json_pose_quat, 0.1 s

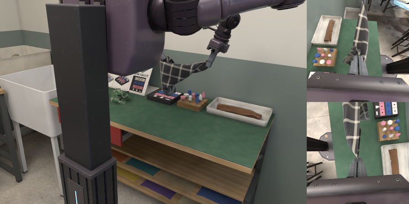R 496 -133 1141, -1 31 -95, 100 4 0, 2. L 487 106 1139, 2 -67 -74, -100 -4 0, 2. Base. Camera -546 -568 1404, 76 53 -38, 58 -81 2
{"right": {"position": [0.496, -0.133, 1.141], "rotation": [0.114, -0.685, -0.711, -0.110], "gripper": 0.002}, "left": {"position": [0.487, 0.106, 1.139], "rotation": [0.249, 0.672, -0.648, 0.257], "gripper": 0.002}, "base": [0.000, 0.000, 0.000]}

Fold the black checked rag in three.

{"right": {"rotation": [0.114, -0.685, -0.712, -0.110], "gripper": 0.000}, "left": {"position": [0.487, 0.107, 1.139], "rotation": [0.248, 0.672, -0.649, 0.257], "gripper": 0.000}}
